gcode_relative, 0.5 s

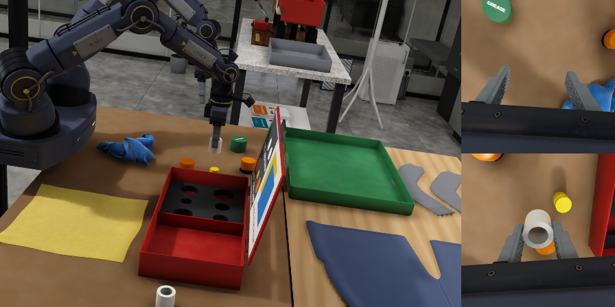R 563 49 939, 0 0 -100, 0 -100 0, 36. L 512 246 1010, 12 -10 -99, -39 -92 4, 74. Base. Camera 629 -1510 1573, -1 92 -39, 99 7 13

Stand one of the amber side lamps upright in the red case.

T1 G91 G1 X24.8 Y-117.8 Z0.0 A0.2 B-0.1 C0.6 S26.5
T2 G91 G1 X81.9 Y-59.2 Z-55.5 A-1.6 B-5.6 C-13.4 S74.0
